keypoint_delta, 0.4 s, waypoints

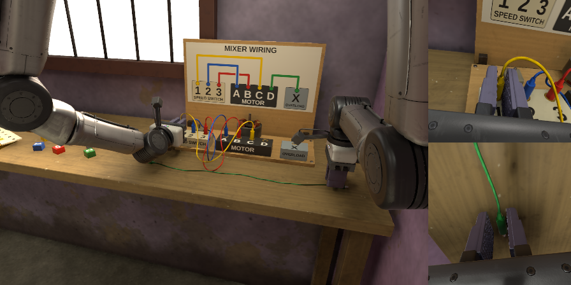R 298 396 633, 0 100 0, 21 0 98, 21. L -104 352 880, 38 0 93, 93 0 -38, 11. Base. Camera 421, 0 43 91, 100 0 0

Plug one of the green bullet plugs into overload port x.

R499515500500500500500500500 L500499500490500504510500496 B500500500
